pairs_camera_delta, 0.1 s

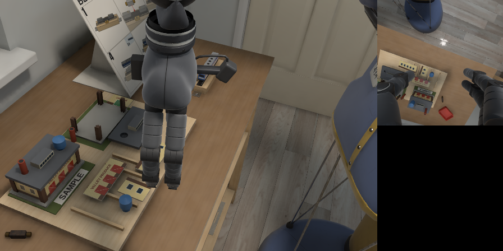R -32 30 577, -5 74 67, -8 66 -74, 113, tips 0 -71 177, 15 64 178, -15 64 178. Camera 667, 6 -74 -67

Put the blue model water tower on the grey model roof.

position x=-16 y=+11 z=+23 rotation rx=-0.1 ry=+0.1 rz=+0.7 grip=-17 thumb thumb_x=+0 thumb_y=+8 thumb_z=+0 index index_x=+0 index_y=-12 index_z=+0 middle middle_x=+0 middle_y=-12 middle_z=+0
